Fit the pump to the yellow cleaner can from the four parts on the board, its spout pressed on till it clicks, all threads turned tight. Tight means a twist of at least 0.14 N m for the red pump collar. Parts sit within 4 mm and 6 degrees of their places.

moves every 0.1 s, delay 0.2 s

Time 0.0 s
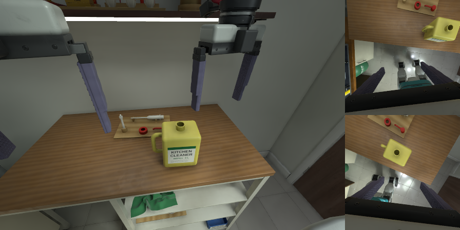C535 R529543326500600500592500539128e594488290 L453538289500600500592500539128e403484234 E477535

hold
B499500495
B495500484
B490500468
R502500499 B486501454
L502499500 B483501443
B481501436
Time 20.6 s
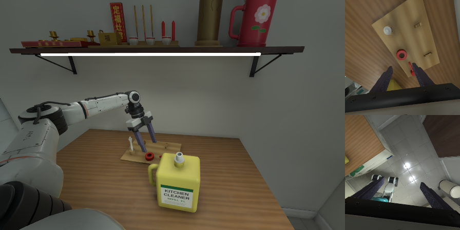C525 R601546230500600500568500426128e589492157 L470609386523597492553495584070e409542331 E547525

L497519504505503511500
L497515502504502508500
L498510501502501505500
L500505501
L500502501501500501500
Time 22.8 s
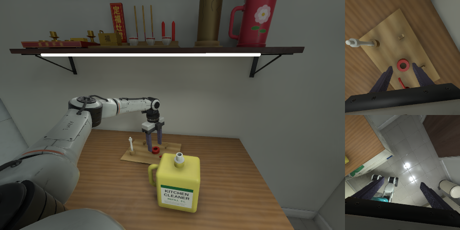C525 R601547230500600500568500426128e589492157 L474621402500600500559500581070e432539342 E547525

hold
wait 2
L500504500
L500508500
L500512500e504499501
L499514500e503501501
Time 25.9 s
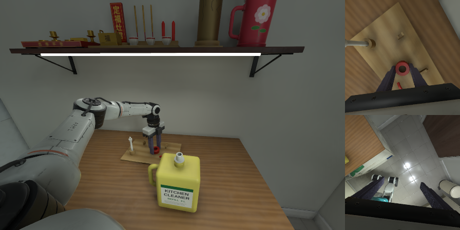C525 R601547230500600500568500426128e589492157 L474628402500600500559500581048e434540342 E547525

L502464497
L504455492
L506452487
L508453482e492483495
L512455476
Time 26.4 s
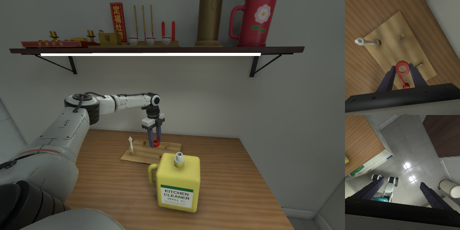C525 R601547230500600500568500426128e589492157 L475612400501600500559499581048e430536341 E547525

L515459470
L517463466
L518468463
L520472460
L522477457
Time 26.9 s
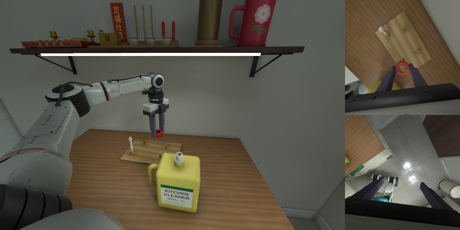C525 R601546230500600500568500426128e589492157 L482588386500600501559499581048e425529338 E547525

L523481455
L524484453e507488500
L524488453e509486500
L524492453
L523495454
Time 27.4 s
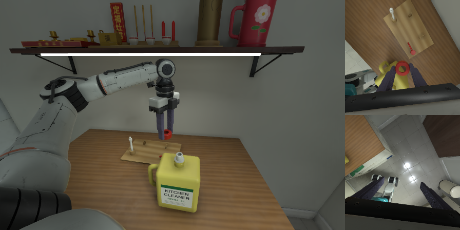C525 R601546230500600500568500426128e589492157 L494575362500600501559499581048e425525337 E547525

L521498459
L518501466
L514501474
L509501482
L505501490499500500500
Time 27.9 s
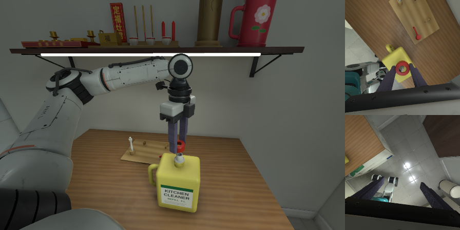C525 R601547230500600500568500426128e589492157 L505572340500600501559499581048e431519338 E547525

L503501495
hold
hold
hold
hold
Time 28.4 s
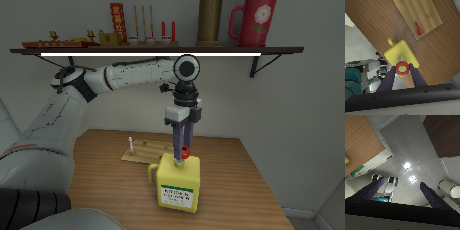C525 R601547230500600500568500426128e589492157 L508573334500600500559500581048e434518338 E547525

hold
L498501501e498497498
L497502502
L496504502
L495507503
L496510503
L497512502
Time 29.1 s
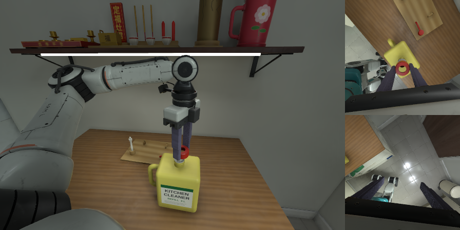C525 R601547230500600500568500426128e589492157 L506574335500600500559500581048e432518337 E547525

L498512501
L499511500
L500510500
L501508500
L500505500
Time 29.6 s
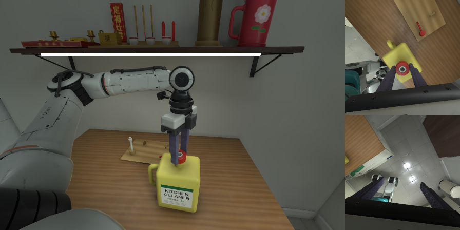C525 R601546230500600500568500426128e589492157 L505580336500600500559501581048e431521338 E547525

L500503500
L500502500
L500502500500504500500
L500502500500522500500
L500502500500541500500
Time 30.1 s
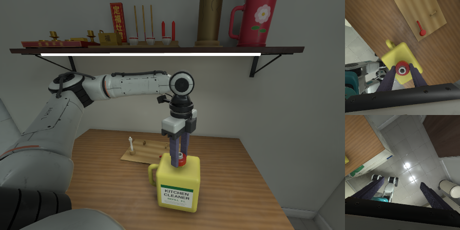C525 R601547230500600500568500426128e589492157 L505582336500600500559500581048e431522338 E547525

L500502500500549500500e501503501
L500502500500550500500
L500502500500550500500
L500502500499551501500e501501501
L500502500499551501500
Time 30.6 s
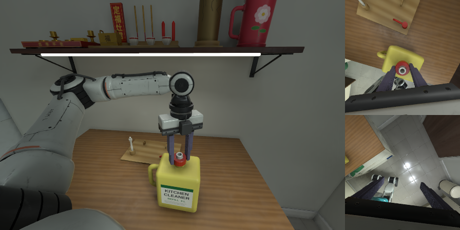C525 R601547230500600500568500426128e589492157 L505582336500600500597500523048e431524339 E547525

L500502500500551500500
L500502500500551500500
L500502500499551500500e501501500
L500502500499550500500
L500502500500550500500
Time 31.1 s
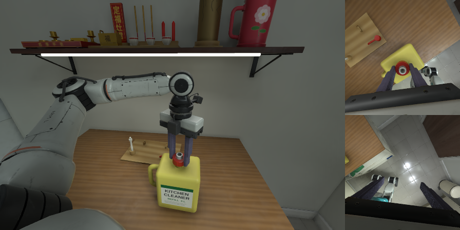C525 R601547230500600500568500426128e589492157 L505583336500600500574500433048e431526339 E547525

L501502500500551500500
L501502500499551501500e501500501
L501502500499551500500
L500502500499551500500
L500502500499551500500
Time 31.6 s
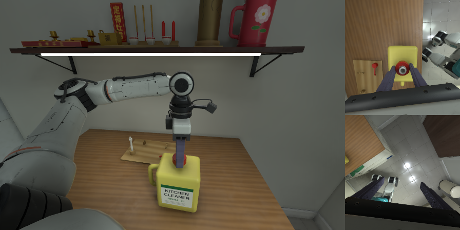C525 R601546230500600500568500426128e589492157 L505583336499600500488500401048e431526340 E547525

L500502499499550500500
L500502499499550501500e500499500
L500502499499551501500
L500502499499551501500
L500502499499551501500
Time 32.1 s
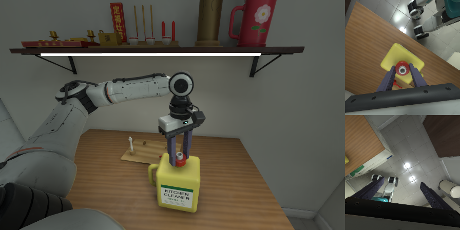C525 R601547230500600500568500426128e589492157 L505583336500600501411500453048e431528340 E547525

L500502499499551501500
L500502499499550501500e502501501
L500502499499550501500
L500502499500551501500
L500502499500551501500e503502501
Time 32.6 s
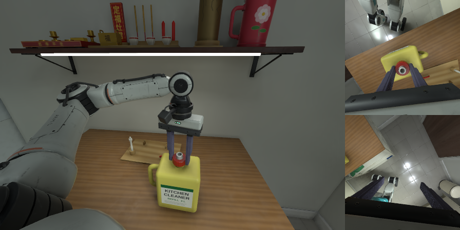C525 R601546230500600500568500426128e589492157 L505583336500600500411500546048e431529340 E547525

L500502500500547501500
L500502500500529501500
L500502500500510501500
hold
hold
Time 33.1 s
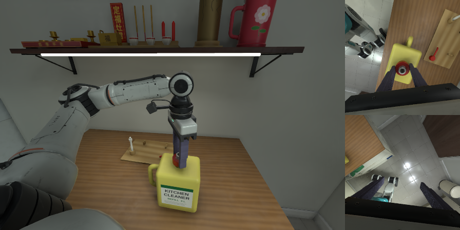C525 R601547230500600500568500426128e589492157 L505583336500600500474500597048e432531341 E547525

L500501500500500500511
L500500500500497500500
L500500500500478501500
L500500500500459500500e500496499
L500500500501451500500
L500499500501450500500
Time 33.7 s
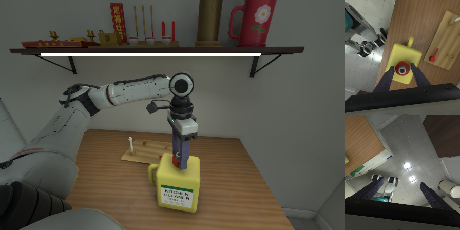C525 R601547230500600500568500426128e589492157 L505583336499600500462500592059e432531341 E547525

L500500500500449500500e499496499
L500500500500449500500
L500500500500450500500
L500500500501450500500
L500500500501449500500e500496499
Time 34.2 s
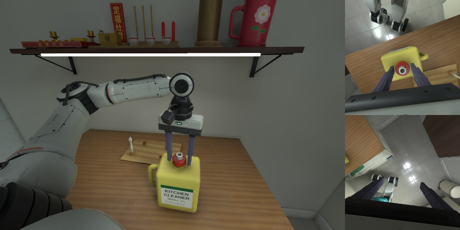C525 R601547230500600500568500426128e589492157 L505583336499600500402500521059e431529340 E547525

L500500500500449500500
L500500500500450500500
L500500500500450500500e500496499
L500500500500449500500
L500500500500449500500
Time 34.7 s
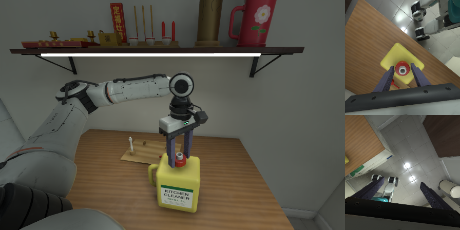C525 R601547230500600500568500426128e589492157 L505583336500600500427500431059e431528340 E547525

L500500500500450500500
L500500500500450500500e500494498
L500500500500449500500
L500500500501449500500
L500500500500450500500
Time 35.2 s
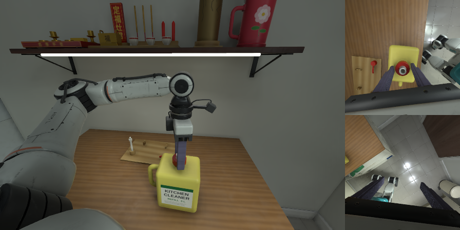C525 R601547230500600500568500426128e589492157 L505583336500600500516500401059e431526339 E547525

L500500500500453500500
L500500500500471500500
L500500500500490500500
hold
L500500500500501500460
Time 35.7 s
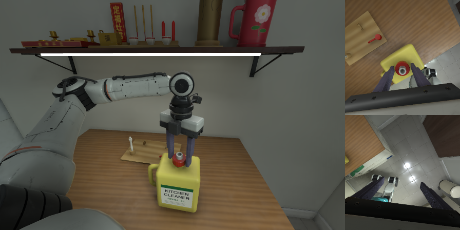C525 R601546230500600500568500426128e589492157 L505583336500600500584500446059e431525339 E547525

L500500500500501500460
L500500500500500500460
L500500500500500500460
L500500500500500500490
L500500500500500500490
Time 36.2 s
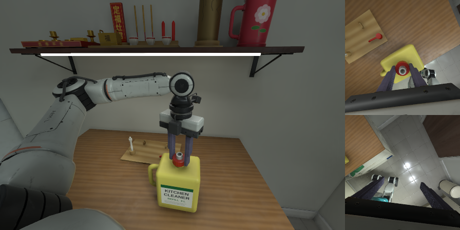C525 R601546230500600500568500426128e589492157 L505583336500600500585500447047e431525339 E547525

L500500500500504500490
L500500500500522500500e501499500
L500500500500540500500
L500500500500548500500
L500500500500550500500e501500500
L500500500499550500500
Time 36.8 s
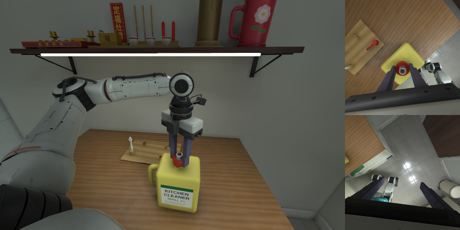C525 R601547230500600500568500426128e589492157 L505583336500600500563500423047e431526339 E547525

L500500500500550501500
L500500500500550501500
L500500500499550500500e501501500
L500501500499550500500
L500501500499550501500
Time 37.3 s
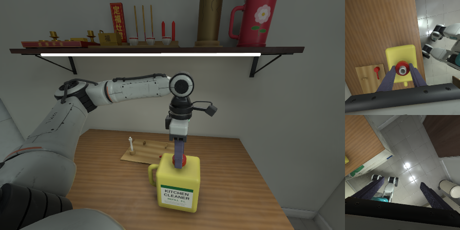C525 R601547230500600500568500426128e589492157 L505583336500600500472500404047e431527340 E547525

L500501500499550501500
L500501500499550501500e501501501
L500501500499550501500
L500501500499550501500
L500501500499550501500e502502501
